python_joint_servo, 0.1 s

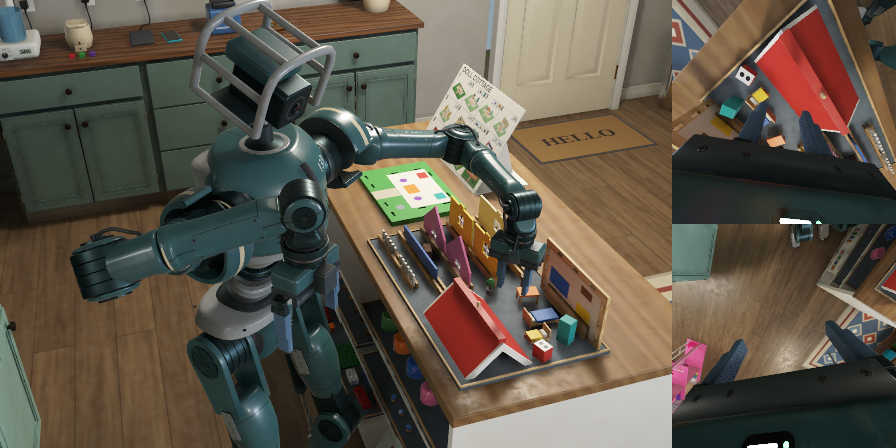R joints 151 62 -122 107 -59 105 -139, 365 -321 459, 0 0 -100, 0 100 0, 110. L joints 71 56 -75 98 -101 90 -48, 471 292 177, 0 0 -100, -100 -2 0, 46. Torso joints 470. Base. Camera 918 -1037 1213, -48 69 -54, 83 56 -2
right.servo_j([2.632, 1.088, -2.132, 1.861, -1.023, 1.835, -2.430])
right.gripper.move(0.110)
left.servo_j([1.240, 0.971, -1.317, 1.710, -1.755, 1.577, -0.840])
left.gripper.move(0.046)
torso.move(0.470)
base.move(0.000, 0.000, 0.000)

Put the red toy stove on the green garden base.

right.servo_j([2.631, 1.087, -2.132, 1.861, -1.023, 1.835, -2.429])
left.servo_j([1.240, 0.963, -1.318, 1.695, -1.757, 1.573, -0.856])
